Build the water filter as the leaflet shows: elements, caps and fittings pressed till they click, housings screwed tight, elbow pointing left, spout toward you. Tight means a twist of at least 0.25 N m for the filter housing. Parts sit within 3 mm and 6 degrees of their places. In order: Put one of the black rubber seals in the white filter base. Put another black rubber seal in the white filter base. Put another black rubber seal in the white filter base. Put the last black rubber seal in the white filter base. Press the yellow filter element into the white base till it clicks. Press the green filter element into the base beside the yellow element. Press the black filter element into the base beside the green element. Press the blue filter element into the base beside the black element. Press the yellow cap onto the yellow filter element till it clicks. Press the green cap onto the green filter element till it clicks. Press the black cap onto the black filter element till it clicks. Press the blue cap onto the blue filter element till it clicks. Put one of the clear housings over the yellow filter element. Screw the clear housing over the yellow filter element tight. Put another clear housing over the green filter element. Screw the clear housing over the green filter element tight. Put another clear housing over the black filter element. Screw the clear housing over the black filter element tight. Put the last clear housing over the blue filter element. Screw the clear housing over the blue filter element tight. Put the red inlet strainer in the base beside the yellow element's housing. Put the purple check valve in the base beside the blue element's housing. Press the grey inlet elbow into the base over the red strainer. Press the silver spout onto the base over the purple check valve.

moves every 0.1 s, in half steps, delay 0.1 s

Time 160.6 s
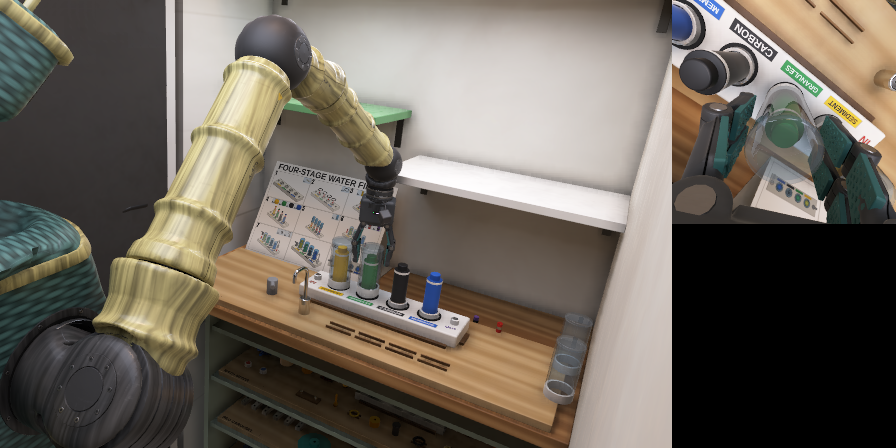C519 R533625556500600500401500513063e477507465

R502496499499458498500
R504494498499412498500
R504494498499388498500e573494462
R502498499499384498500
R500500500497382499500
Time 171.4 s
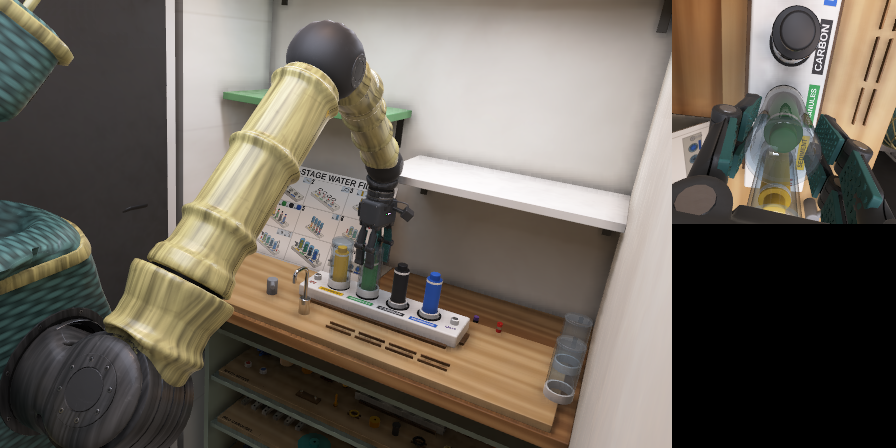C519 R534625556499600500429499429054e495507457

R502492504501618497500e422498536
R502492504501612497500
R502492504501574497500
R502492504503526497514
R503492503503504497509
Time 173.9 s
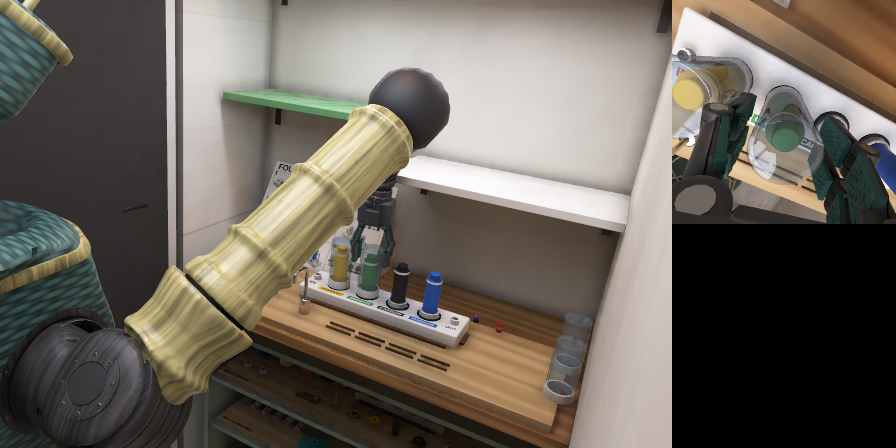C519 R533624556500600500598500480063e529521443

R497500499500388500500
R497500499500392500500
R498502501500394500500e533536491
R498500501500424500500
R500500500500470500500
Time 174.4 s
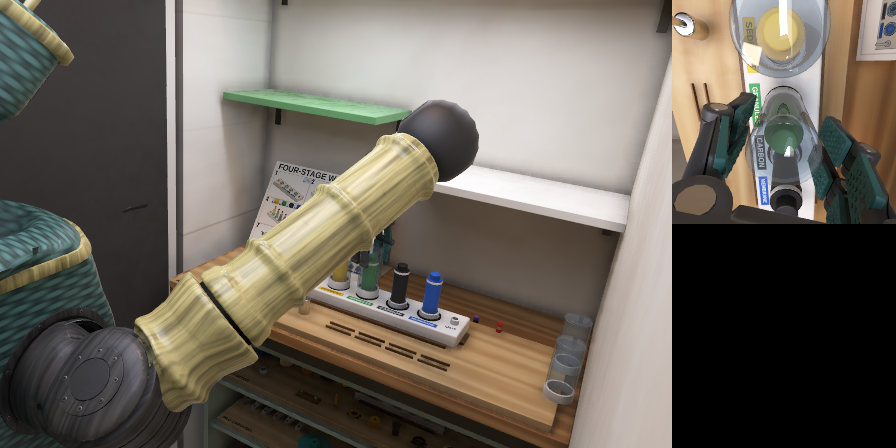C519 R534624556500600500566500575063e540531440

hold
R498498501500500500500
hold
R500500500500500500484
R497500499
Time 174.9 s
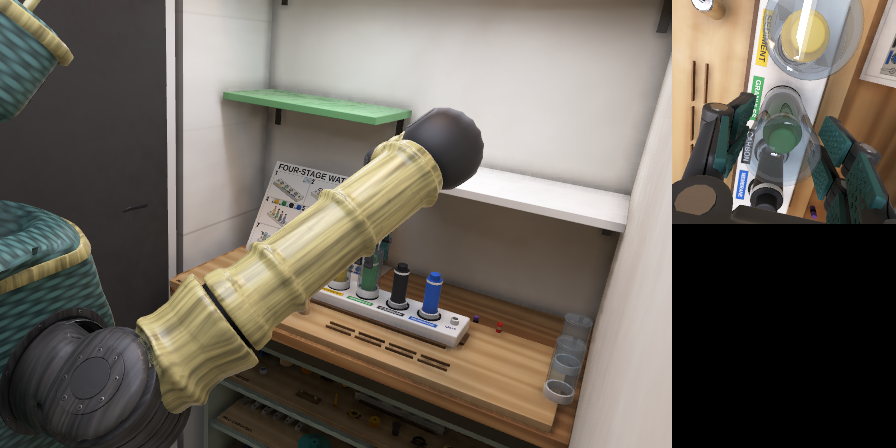C519 R534624556500600500555500583063e541532440

hold
hold
R498500501500502500500
R498500501500534500500
R500500500500576500490e480478505
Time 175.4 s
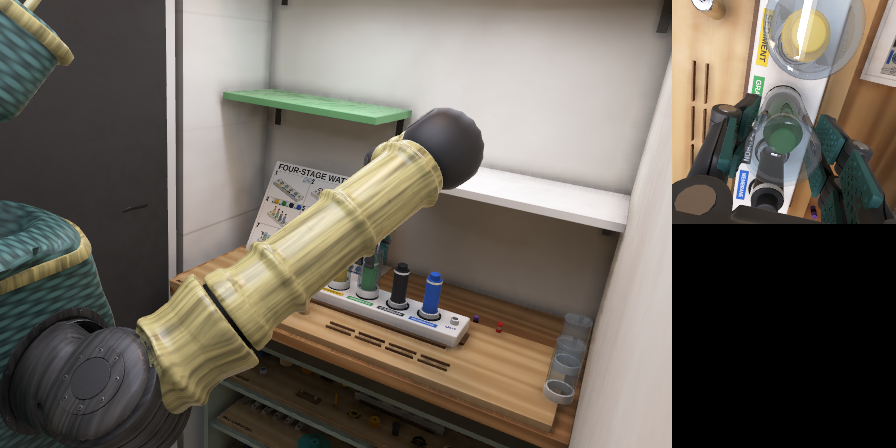C519 R534624556500600500556500583054e541532440

R500500500500602500500
R499500498500610500500e465464510
R497500499500614500500
R497498499500614500500e456464514
R497498499498614501500
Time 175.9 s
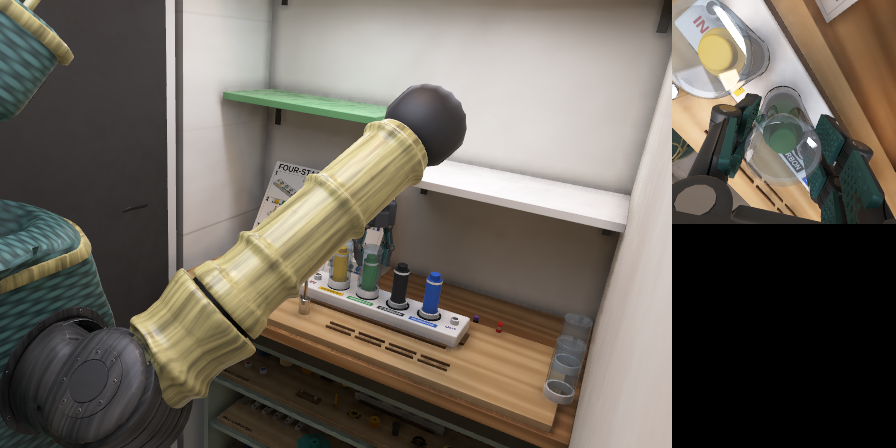C519 R534624556500600501600500507054e533523442

R497498499498612501500
R497498499500612500500e447464520
R497498499501614502500
R497496499501614502500
R497496499501614502500e436472523
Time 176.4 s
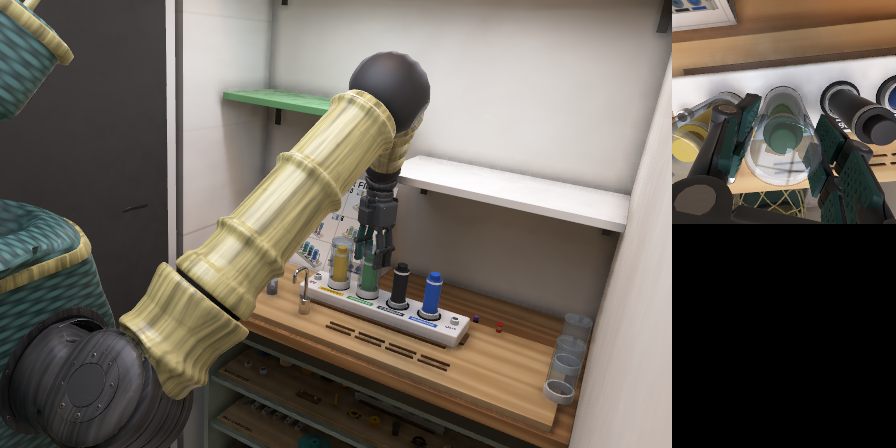C519 R534625556500600500554500416054e519514447

R496496502502614499500
R498496501502612499500e433476526
R499494503502614499500
R499494503502614499500
R500494504502598499500e437490527
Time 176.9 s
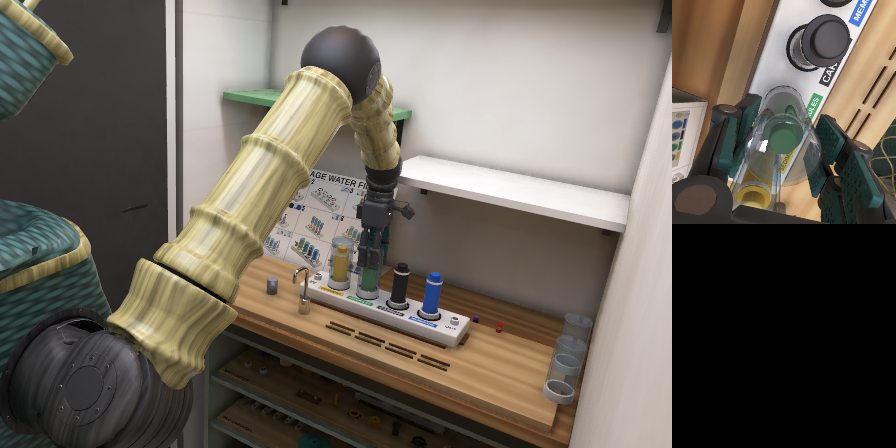C519 R534625556500600499451499413054e501508455

R500494504502574499500
R502492504502558499500
R502492504502554499500
R502492504501540497500
R503492503503520497500
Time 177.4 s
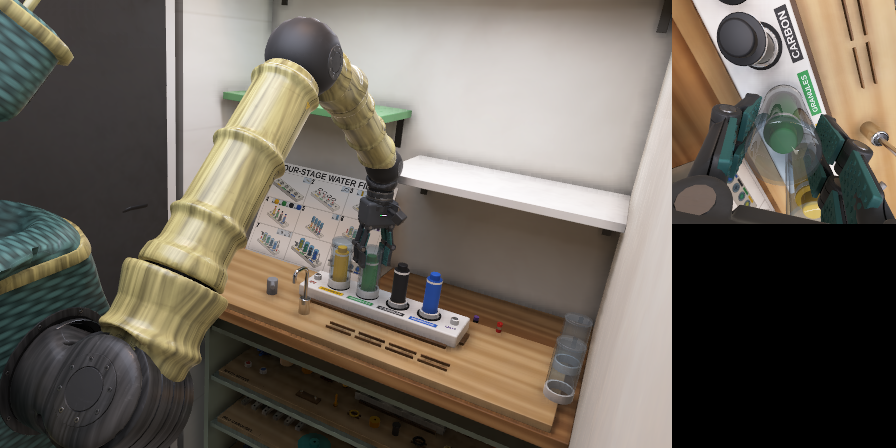C519 R533626556499600499406498465054e488507461

hold
R499498498500500500500
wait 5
R499498498500502500500
hold
hold
R499498498500508500500
R501498497500512500500
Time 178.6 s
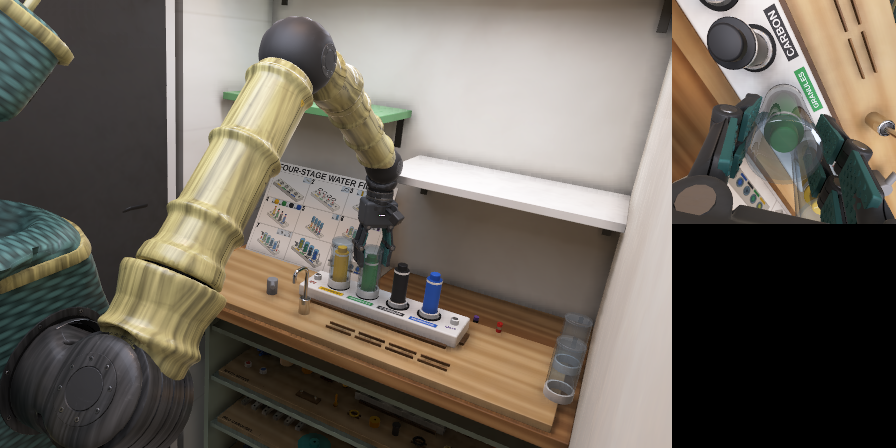C519 R533626556499600499404499471053e486507461

hold
hold
R499498498500508500515
R499498498500508500510
hold
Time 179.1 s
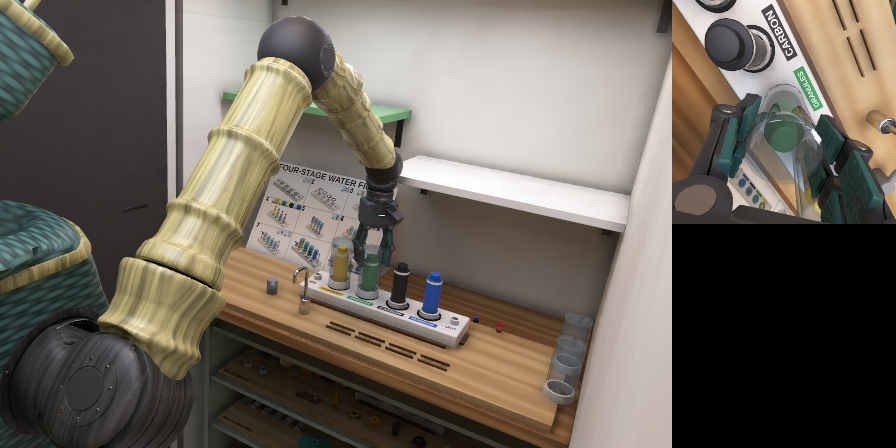C519 R533626556499600499403499474060e486507462

R500500500
R500498500
R500486500
R499470498
R501458488498498501500
